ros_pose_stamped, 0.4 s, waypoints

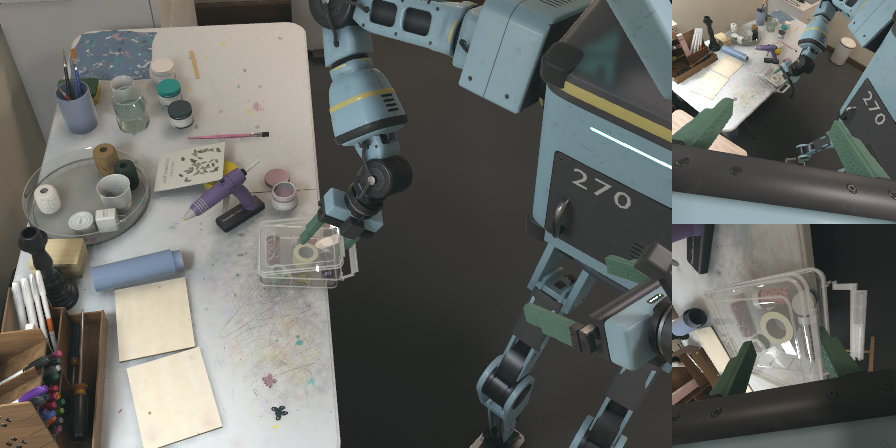R 237 -472 66, 38 -39 -84, -60 58 -55, 67. L 389 37 524, -24 -82 -52, -96 29 0, 110. Camera 934 163 1201, -50 -43 -75, -65 76 0
right_pose: {position: {x: 0.2367, y: -0.4723, z: 0.0658}, orientation: {x: -0.370, y: 0.883, z: -0.267, w: 0.105}}
right_gripper: {position: 0.0673}
left_pose: {position: {x: 0.3886, y: 0.0369, z: 0.5244}, orientation: {x: 0.520, y: -0.700, z: 0.293, w: 0.392}}
left_gripper: {position: 0.1100}

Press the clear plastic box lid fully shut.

right_pose: {position: {x: 0.2509, y: -0.4895, z: 0.0504}, orientation: {x: -0.378, y: 0.901, z: -0.200, w: 0.073}}
right_gripper: {position: 0.0683}
left_pose: {position: {x: 0.3892, y: 0.0362, z: 0.5239}, orientation: {x: 0.521, y: -0.700, z: 0.293, w: 0.392}}
